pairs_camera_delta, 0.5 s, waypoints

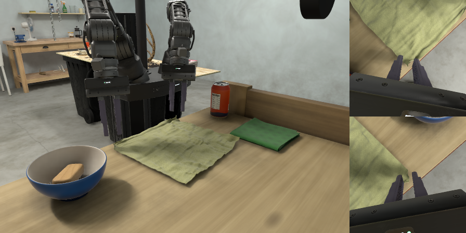R -170 39 707, 9 99 9, -96 11 -26, 23. L 8 -29 880, -5 100 0, -99 -5 15, 25. Camera 339, 0 -93 -36

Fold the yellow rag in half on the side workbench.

R: position x=+1 y=+19 z=+10 rotation rx=+2.6 ry=+6.5 rz=+4.0 | L: position x=+1 y=+19 z=+8 rotation rx=+1.5 ry=+10.4 rz=+3.9
